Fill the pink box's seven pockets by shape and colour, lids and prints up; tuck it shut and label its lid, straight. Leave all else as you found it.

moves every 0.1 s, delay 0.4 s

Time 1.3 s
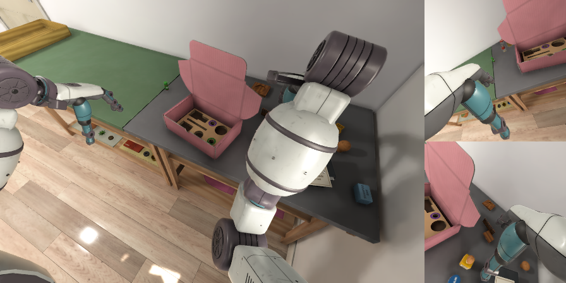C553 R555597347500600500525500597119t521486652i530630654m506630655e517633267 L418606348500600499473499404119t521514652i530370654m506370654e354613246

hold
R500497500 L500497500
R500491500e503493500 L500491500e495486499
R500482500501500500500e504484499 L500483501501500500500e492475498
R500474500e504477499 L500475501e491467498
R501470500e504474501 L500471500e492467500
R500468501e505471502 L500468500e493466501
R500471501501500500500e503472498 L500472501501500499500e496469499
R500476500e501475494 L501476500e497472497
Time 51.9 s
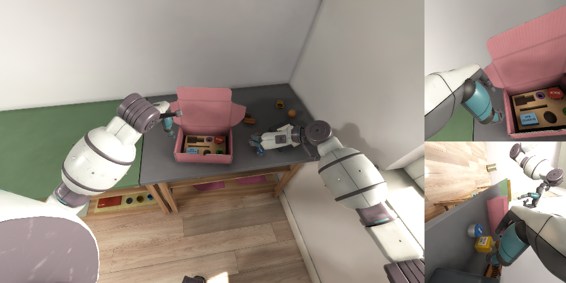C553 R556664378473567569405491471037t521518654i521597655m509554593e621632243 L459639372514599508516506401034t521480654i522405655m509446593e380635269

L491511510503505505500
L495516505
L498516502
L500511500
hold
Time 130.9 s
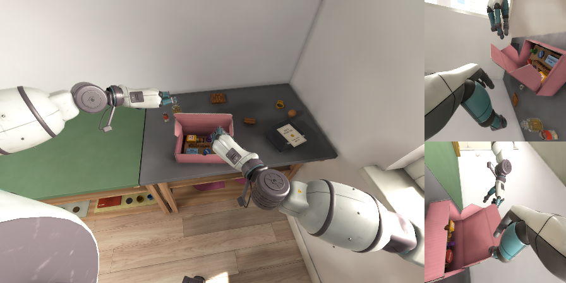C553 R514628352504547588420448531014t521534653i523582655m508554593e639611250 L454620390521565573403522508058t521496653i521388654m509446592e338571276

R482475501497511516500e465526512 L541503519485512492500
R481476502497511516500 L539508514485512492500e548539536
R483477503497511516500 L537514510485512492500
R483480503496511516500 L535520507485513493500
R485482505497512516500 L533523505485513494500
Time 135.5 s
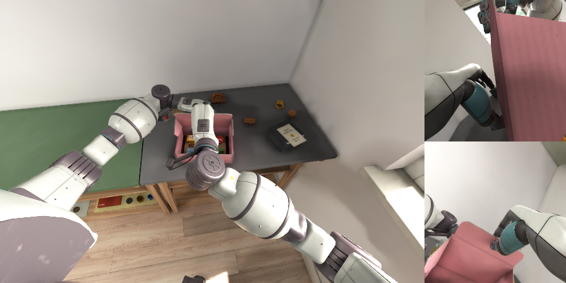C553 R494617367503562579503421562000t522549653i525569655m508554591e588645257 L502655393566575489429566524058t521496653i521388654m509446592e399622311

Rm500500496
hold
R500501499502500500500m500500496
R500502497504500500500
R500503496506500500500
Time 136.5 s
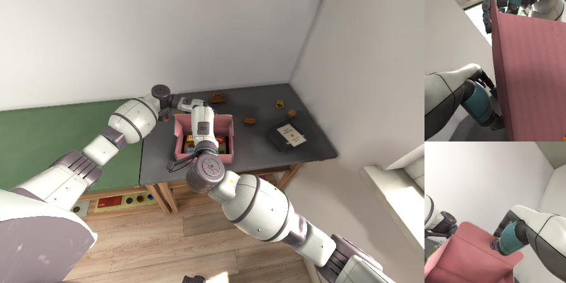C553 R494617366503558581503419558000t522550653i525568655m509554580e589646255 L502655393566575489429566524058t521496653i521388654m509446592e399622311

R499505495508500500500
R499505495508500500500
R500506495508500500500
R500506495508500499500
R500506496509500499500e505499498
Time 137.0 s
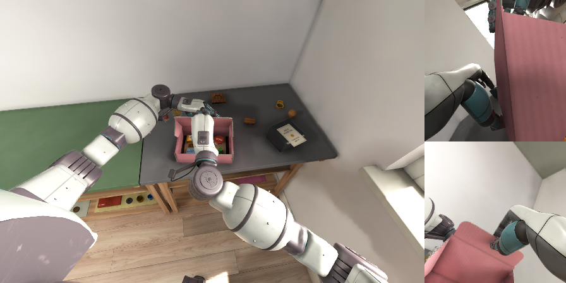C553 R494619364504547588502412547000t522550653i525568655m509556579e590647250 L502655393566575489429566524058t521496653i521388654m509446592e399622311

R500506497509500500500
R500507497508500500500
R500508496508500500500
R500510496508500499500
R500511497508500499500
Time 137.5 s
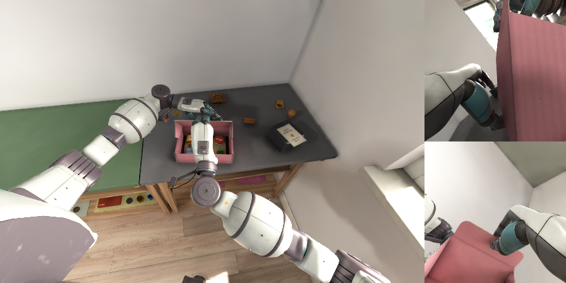C553 R493621362504535594501406535000t522550653i525568655m509556579e592648247 L502655393566575489429566524058t521496653i521388654m509446592e399622312

R500512497508500499500
R499513498508500500500
R499514499508500500500
R499516500508500500500
R500519502507500499500 Lt502499500
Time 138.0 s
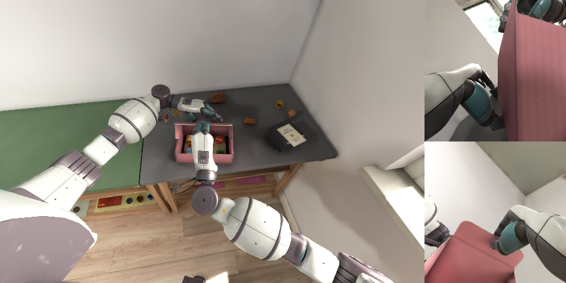C553 R493624360504522597501402522000t522551653i525569655m509556579e593648246 L502654393566575490429566524058t521496653i521388654m509446592e399622312

R500523505506500499500t502511496i503481493m500500499 Lt503499500
R500524509505500499500 Lt505498500
R500524512t502510496 Lt507498501
R500519514t501504498i502490497 Lt509497501
R500512511500501500500t500501500i500500501m500500501 Lt510496501
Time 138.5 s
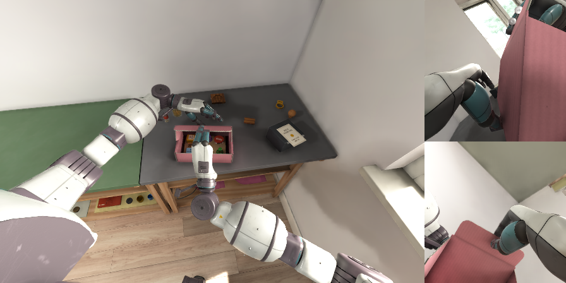C553 R493629357504508600501400508000t521553652i524571655m509556579e593648246 L502654393566575490429566525059t518497653i521388654m509446592e399622312

R500507506t500502499i500501500 Lt508496501
R500505503t500502499 Lt508497501
R501505503t500500499i500498499 Lt508497501
R501505503i500498499
R501505503t500495500i500501498 Lt508497501
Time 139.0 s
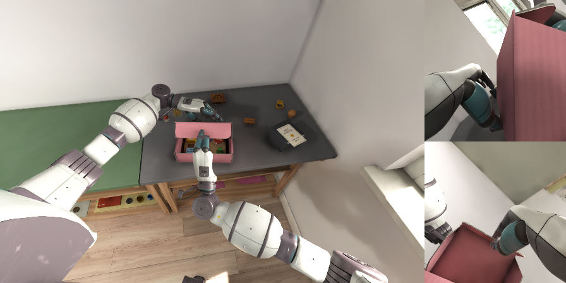C553 R493637359504503600500400503000t521551652i524573656m509556579e590648247 L502654393566575489429566526059t519497653i521388654m509446592e399622312

R501505502t501487501i500504498m500498504
R501504502t501485502i500505498m500499504
R500502502499500500500m500499509 Lt507497500
Rt500495501
Ri500497499m500500508
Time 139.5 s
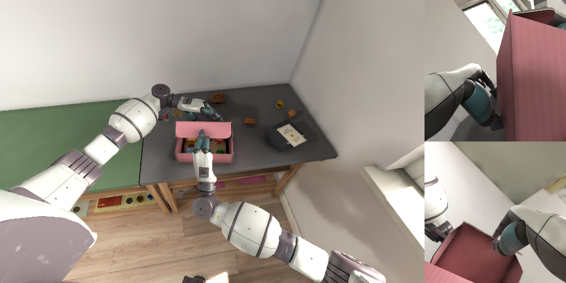C553 R493640360504502600500400502000t521551651i523578656m509556579e590649247 L502654393566575490429566526058t521496653i521388654m509446592e400622312

Rm500500503
R501501501i500495500m500500503
Ri500494500
Ri501493500
Rm500501501
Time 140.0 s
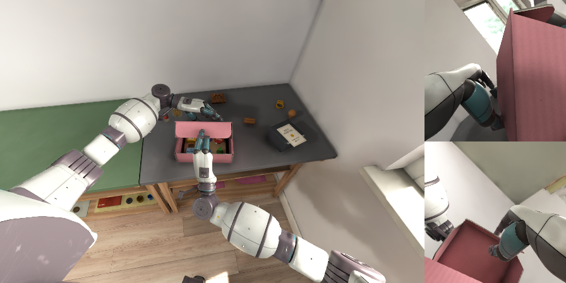C553 R493640360504503600500400503013t521536653i523585654m509554590e590649247 L502654393566575490429566525058t522496653i521388654m509446592e399622312

Ri501493500
hold
Lt506498500
Ri500495499
Lt505498501
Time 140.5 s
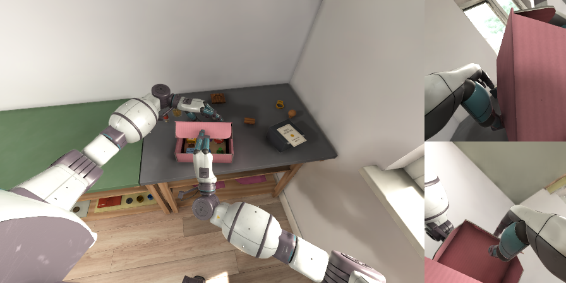C553 R493640360504503600500400503012t521536653i523583655m509554593e590649247 L502654393566575490429566525058t522496653i521388654m509446592e400622312

R501503502497500500500 L500501498500501501500
R501507501492500500500 L501501497500504502500
R501510499488500500500 L501502497500506503500
R501511498487500500500 L501502497500508504500
R502511497486500500500e504502489 L501503496501508505500
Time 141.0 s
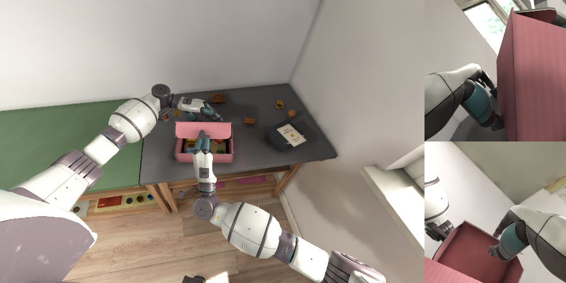C553 R493640360504503600500400503011t521536653i523581655m509554593e590649247 L502654393566575490429566525058t522496653i521388654m509446592e400622312

R502511497485500501500i500496498e504502488 L501503496501509505500t505498500
R502512496484500501500e503502487 L501503496501508506500
R501513497483500500500e501503487 L501502496502508505500t505499500
R501512498484500500500e501503489 L501502496502506505500
R501513498484500500500i500499500e499503492 L501503497501505505500
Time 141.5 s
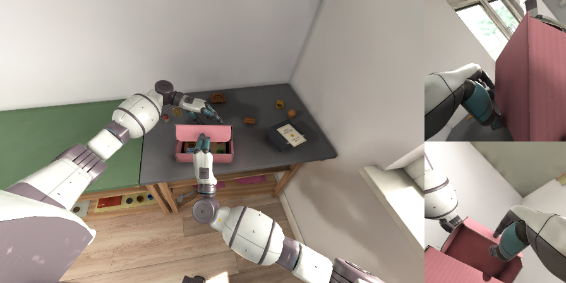C553 R493645358503519598500402519011t521536653i523581655m509555593e591650242 L502655392561578485429562535058t522495654i521388654m509446592e402620316

R501513499485500500500 L501502497501505505500t505500500
R501512500486500500500i499501501 L501502497502505504500
R501511500487500500500 L500503497502504505500
R500511499487501500500i499503501 L500503497502504505500
R500510499488501500500 L500503497502503505500
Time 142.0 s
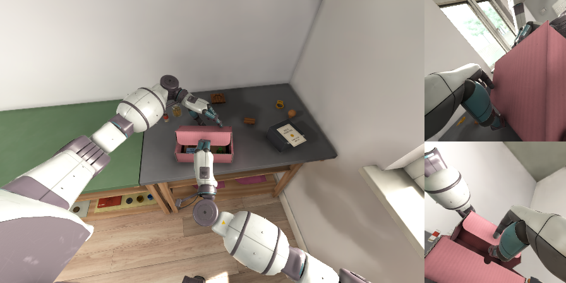C553 R493651355502544590502410544010t521536653i524578653m509555593e592651236 L503656391552583481430554546057t521495653i521388654m509446592e405616321

R500509499489500500500i499504501 L501504497503503505500
R501509499491500500500i499505501 L500504496503503505500t503501500
R501508498494500500500e501499502 L501504496503503505500i502501501
R500507498496500500500i499505501 L501504496503503505500t502501500
R500505498497500500500i499505501 L501504496504503505500
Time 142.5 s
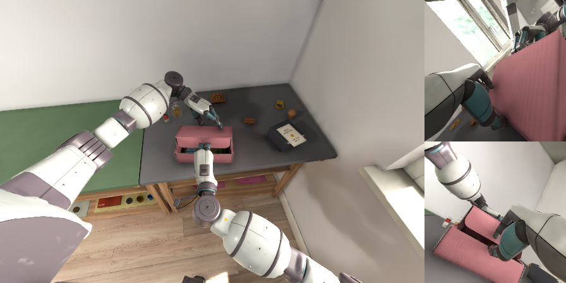C553 R493657354503561579502421561010t521536653i524578654m509555593e591652234 L503657390545587481430547553058t523495653i520388654m509446592e406614324

R500503497i499506501 L501505496504503506500t501500500i503501501
R500499497 L501506496504503506500
R500496496i499507501 L501506496503503505500t499500500i504502501
R501494494 L501507496503502504500t498499500i504499500
R501490492i498508502 L501507496503502504500t498495500i503503500m500500499
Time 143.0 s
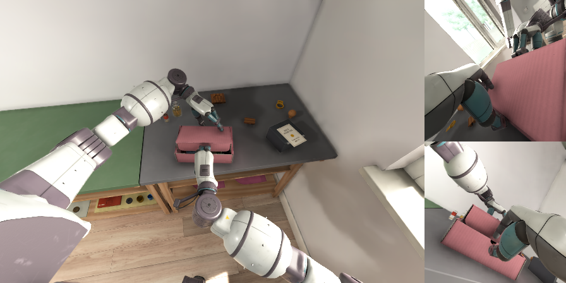C553 R493661352502569573502427569010t521536653i523579654m509555593e591652234 L503657389538591484430540559059t524496653i520388655m509446592e406612325

R500484493 Lt498491501i502507501m500500496
R500479497e501498504 L500504497502502503500t499501500i502501500m500500501
R500479503e500498509 Li502501500
R501482510i499502500e499497512 Lt500505499i503501500
R500491515i501496499e497498513 L500505499t500503500
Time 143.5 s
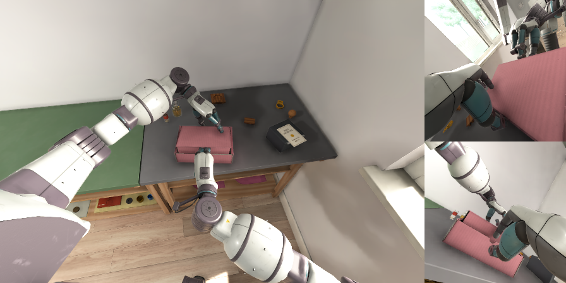C553 R493660348502569572502428569011t521536653i523580655m509555593e591652232 L503658388533593487429534562058t522495653i520387654m509446592e406611325

R500500516i501495499 Lt500501500i503502501
R500511512i501495499
R500518507 Li502503501
R500520503
R500520500 L500503498501501502500
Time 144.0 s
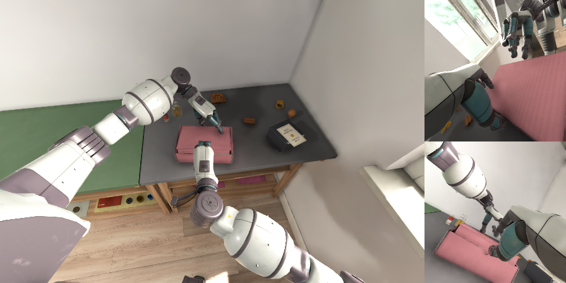C553 R493651351502569572502428569013t521536653i522585656m509555593e591651236 L503659388531594488429532563059t521496653i521387654m509446593e406611326

R500516500e501500498 Li502503501
R500513500
R500508501 L500501501501500501500i499500500
R500506500 L500500501i498499499
L500497502i498498499
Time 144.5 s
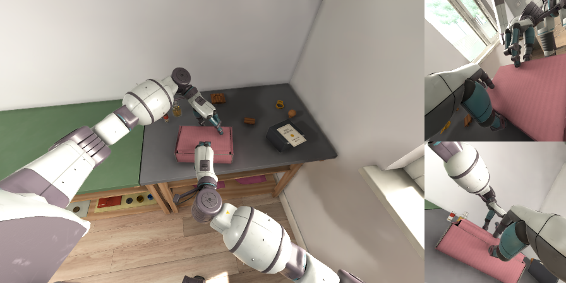C553 R493659354502569572502428569011t521536653i523581655m509555593e590652235 L503659388531594488429531563059t521496653i522388655m509446593e406611326

R500499500 L500492504
R500494499 L500486504
R500487497 L500479503e496490506
R500479493 L500475502
R500477490 L500476500
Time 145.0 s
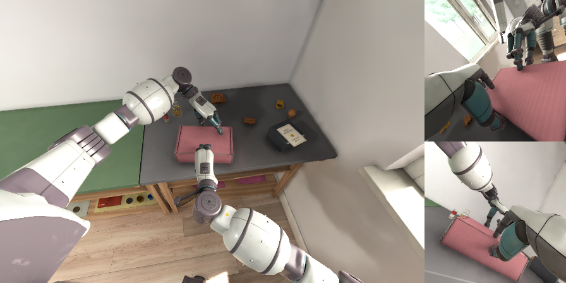C553 R493662354502569572502428569011t521536653i523581655m509555593e590652235 L503659388529595489429529564059t521496653i522389655m509446593e406611326

R500480489e502499500 L500482499
R500487492 L500489499
hold
hold
hold
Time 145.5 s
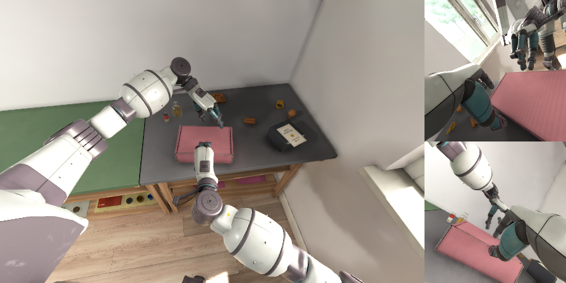C553 R493655352502569572502428569011t521536653i523580655m509555593e591652235 L503649389529595489429529564059t521496653i521388654m509446593e405607328

hold
R507496496498499499500
R516492492495499497500 L500499500
R526487489491498494500e527488503 L501495498501501501500
R531485487488497491500t500501500i500498500e532484508 L503491495503501502500
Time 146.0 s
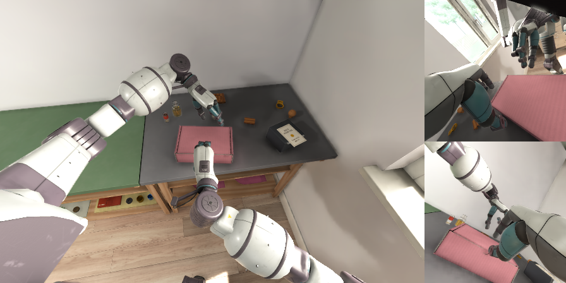C553 R493652350502569572502428569011t521536653i523580655m509555593e591651235 L503646389529595489429529564059t521496653i521388654m509446593e404606328

R534482486485495490500t500504500i501495500e535480513 L504492486507502504500
R533483487482495490500i501494500e533478517 L506496477511503505500t500498500i500502500
R530481491482494491500t500505500i501494500 L509499466514504507500t500495500i500506500
R526480496482492491500t500504500i500495500 L513500459516505507500t500491500i500509500
R521481503482491493500t500504500i500495500 L518505452517505508500t500489500i500510500
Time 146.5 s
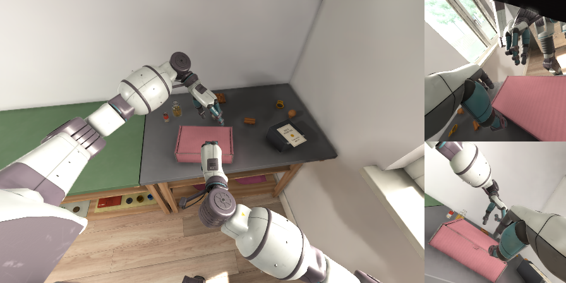C553 R502647346506576565495435576011t522536653i523580655m509555593e601647236 L503644389528596491429527565059t521496653i521388654m509446593e403605329

R516481510482489494500t500504500i501494500 L523508449518505507500t500489500i500510500
R510481517483488496500t500504500i501494500 L530508450517505507500t500489500i500511500
R506482522484486497500t500505500i501495500 L535509451515504506500t500490500i501511500
R501484529486484498500t499505500 L539509453511504505500t500491500i501511500
R500501500500500500500t500503500i499507501 L499500501501500501500t500491500i501511500
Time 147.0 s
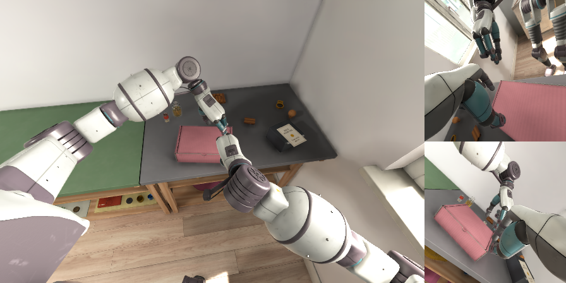C553 R517639341512590541477462590000t522542653i524571655m509555593e616635246 L508644373517598513432502574046t521488653i521397654m509446593e395605324

Ri499505500m498509511 Lt500491500i500505500
Ri499503500m498508509 Lt500497500i500504500
Ri499504500 L501501497506500503500t500497500i500502500
Ri499504500 L502502497t500499500m500500499
Rm499505505 Lt501495499i501505499m500500497
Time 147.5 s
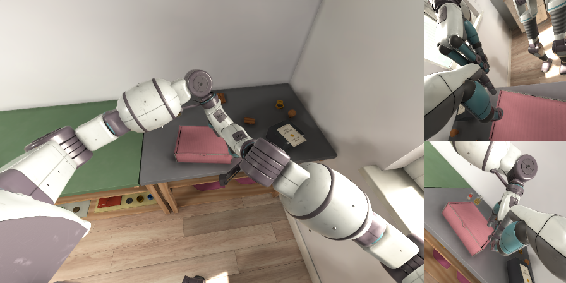C553 R520634342509595531466474590000t521547654i525566655m510549586e621628252 L515645362516597520435495576022t521473653i522414655m509446593e395607322

Rm499505506 Lt501490498i501510498m500501496
Rt500501499 Lt500498500i500499500m500500501
Rm499506506 Lt500498500i500501500m500499501
Ri499504500m500506506 Lt499504501i499495501m500499503
hold
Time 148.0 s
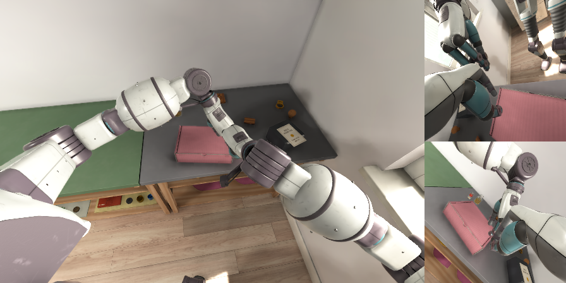C553 R521635342510595530466475591000t521547654i525565655m508553591e622628252 L514645363515596523434492575014t521467653i523419655m509446592e394607323

Lm499500502
Lt500501500
Ri499505500
Ri499505500m499506506
Ri499505500
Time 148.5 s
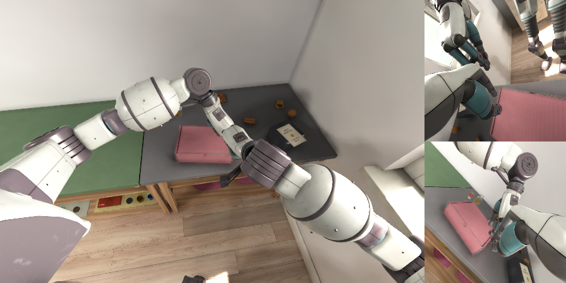C553 R521635342510595530466475591000t521546653i525564655m509554593e622628252 L514645364515596523434493575012t521465653i523420655m509446593e395607323

Ri499505500
Ri499505500
Ri499505500 Lm501499499
Ri499505500m499505505
Ri499505500
Ri499505500
Ri499505500
Ri499505500 Lm500501500
Ri499505500
Ri499505500
Ri499505500m500505504
Ri499505500
Ri499505500 Lm499500500
R498499505i499505500
Ri499505500
Ri499505500m499504505
Ri499505500
Ri499505500
Ri499505500 Lm501500500
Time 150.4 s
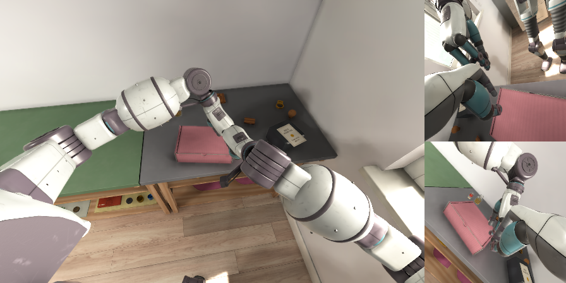C553 R521635342510595530466475591000t521546653i525564655m509555593e622628252 L514645364515596522434493575012t521465653i523419655m508446593e395607323

Ri499505500
Ri499505500m500504504
Ri499505500
Ri499505500
Ri499505500
Ri499505500
Ri499505500 B500501500
Ri499505500m499505504 B499506499
Ri499505500 Lm499500500 B497513498
Ri499505500 B495520496
Ri499505500 B494526495
Ri499505500 B493531494
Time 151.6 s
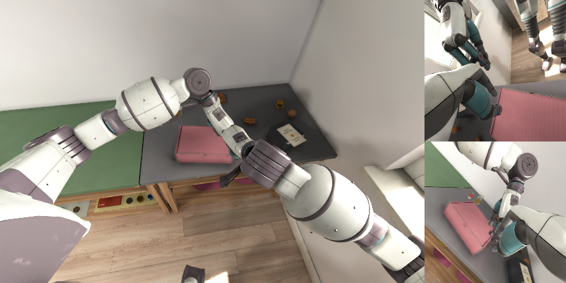C553 R521635342510595530466475591000t521546653i525564655m509554593e622628252 L514645364515596522434493575013t521465653i523419655m509446593e395607323

Ri499505500 B492534494
Ri499505500 B491536493
Ri499505500m499504504 B491537493
Ri499505500 Lm501500500 B491537493
Ri499505500 B492536493
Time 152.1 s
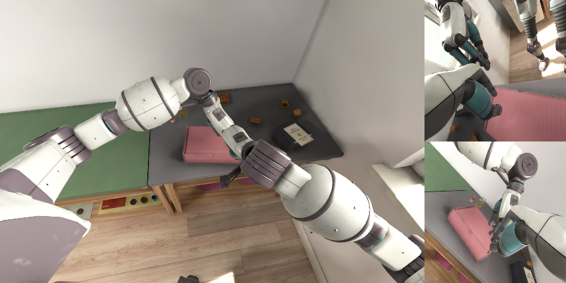C553 R521635342510595530466475591000t521546653i525564655m509554593e623628252 L514645364515596522434493575013t521465653i523419655m508446593e396607323

Ri499505500 B493533494
Ri499505500 B494528494
Ri499505500m499505505 B494522496
Ri499505500 B496516497
Ri499505500 B498509498
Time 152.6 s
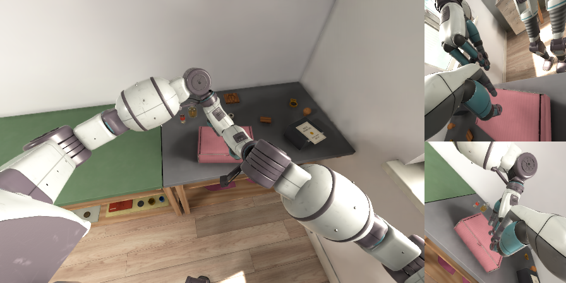C553 R521635342510595530466475591000t521546653i525564655m508554593e624628252 L514645364515596523434493575013t521465653i523419655m509446593e396607322

Ri499505500
Ri499505500
Ri499505500 Lm499500500
Ri499505500m500505505
Ri499505500
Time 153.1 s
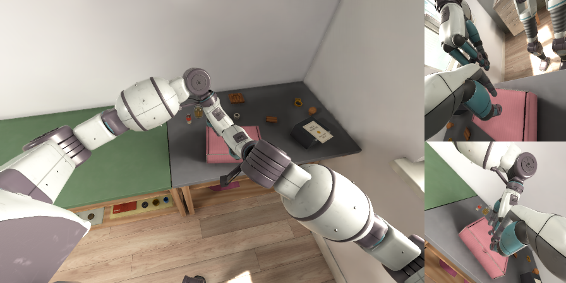C553 R521635342510595530466475591000t521546653i525564655m508554593e623628252 L514645364516596523434493575013t521465653i523419655m509446593e395607323

Ri499505500
Ri499505500
Ri499505500
Ri499505500
Ri499505500 Lm501500500
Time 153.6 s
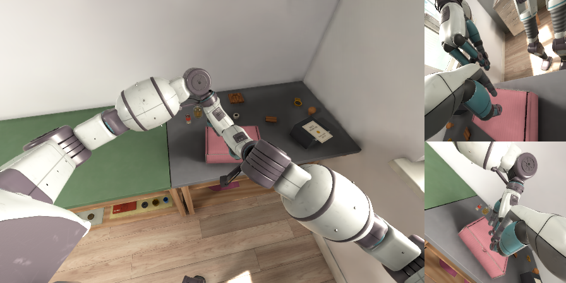C553 R521635342510595530466475591000t521546653i525564655m508554593e622628252 L514645364515596523434493575013t521465653i523419655m508446593e395607323

Ri499505500m500505506
Ri499505500
Ri499505500
Ri499505500
Ri499505500m499505505
Ri499505500
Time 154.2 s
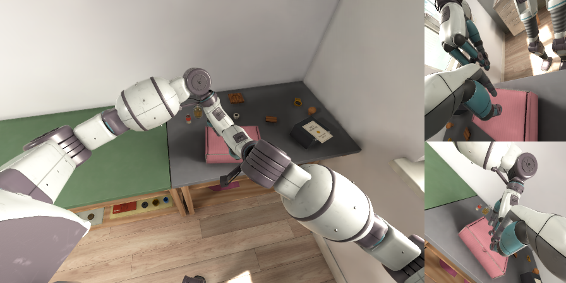C553 R521635342510595530466475591000t521546653i525564655m508554593e622628252 L514645364515596522434493575013t521465653i523419655m509446593e395607323

Ri499505500
Ri499505500
Ri499505500m499505504 Lm499500500
Ri499505500
Ri499505500
Ri499505500
Ri499505500
Ri499505500
Ri499505500
Ri499505500 Lm501500500
Ri499505500
Ri499505500
R499499504i499505500 L502501495t500503500i500497500
R503497503498498497500i499505500 L501498496504499503500
R508495502498496495500t500503500i499503501 L500495498503496504500
R512495503499492493500t500499500i498510502m500505504 L495494503502492504500
R515498503499489491500t500496500i498512501 L490495509500488503500
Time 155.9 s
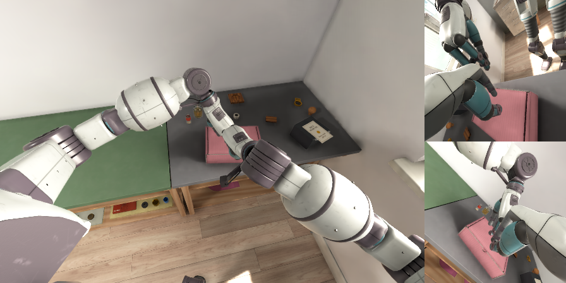C553 R521635342510595530466475591000t521546653i525564655m508554593e622628252 L514645364515596522434493575013t521465653i523419655m509446593e395607323

R517501504500486489500t500492500i498513501m500501501 L484497516498484502500m499500500
R518504505500485488500t500490500i499510499m500497498 L480498520495481502500t500498500i499501500
R519506506501484487500t500492500i499507499m500496497 L479499521494480502500t500495500i500504500
R520507507501483487500i500503499m500496496 L479499521493480501500
R521508506501483487500m500499499 L480498521493480501500t500496500i500504500
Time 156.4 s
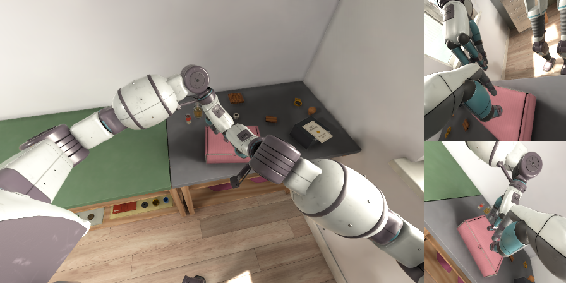C553 R526633342516594531453479586001t521544653i524573657m508559597e627623253 L511643365509597522425492566017t521468653i523416655m509446593e393606323

R522508506501484488500m500499499 L479498521494481501500t500497500i500504500
R523508507501484488500 L482500519494482501500t500497500i500504500
R523508507501483488500 L485502515495485501500t500497500i501505500
R523507506501483488500 L490505510496489500500t500496500i501504500
R523508505501484488500 L495507505498493500500i501505500
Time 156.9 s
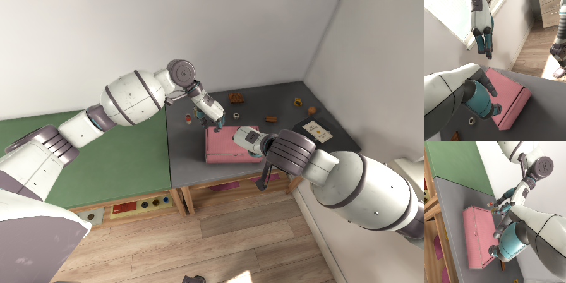C553 R537636345527588540427492568012t521535653i523581655m508555594e639610252 L501642375500599512407496537010t521463653i523420655m508446593e388604320

R524508505501484487500 L498506502t500496500i500504500
R524506505501483487500 Lt500496500i500504500
R525506504501483488500e516472495 Lt500496500i500505500
R525506503501484488500 Lt500496500i501505500
R526506502501484488500 Lt500496500i501505500
